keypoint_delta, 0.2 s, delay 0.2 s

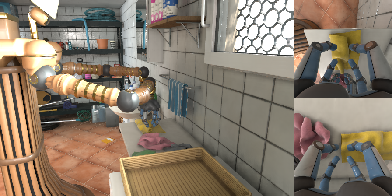R 15 534 1356, 0 100 0, 52 0 85, 43, tips 0 -31 177, 31 0 177, 0 32 177, -31 0 177. L -26 487 1549, 0 100 0, 52 0 86, 63, tips 0 41 179, 40 0 179, 0 -41 179, -41 0 179. Base. Camera 611, 0 25 97, 100 1 0

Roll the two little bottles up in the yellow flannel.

R500520499504500506496500493t500498502i501500502m500502502r499500502 L500500500t500500500i500500500r500500500 B500500500
